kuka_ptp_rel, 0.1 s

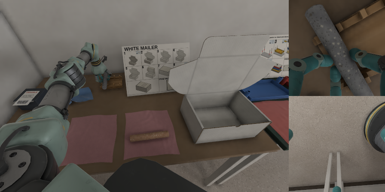R joints 78 25 80 118 40 139 -104, 172 -584 118, 0 0 -100, 0 100 0, 142, tips 0 -82 147, 71 41 147, -71 41 147. L joints 77 50 -66 26 -132 87 -103, 589 656 42, 23 12 -96, 62 -78 5, 23, tips 0 30 147, 10 -9 143, -11 -9 143. Torso joints 307. Base. Head 30 42. Camera 98 43 549, 64 37 -67, 50 -87 0

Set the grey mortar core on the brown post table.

L: PTP_REL {A1 0.29, A2 0.80, A3 -0.34, A4 1.81, A5 -0.29, A6 0.89, A7 0.68}
L: GRIP(7.9)
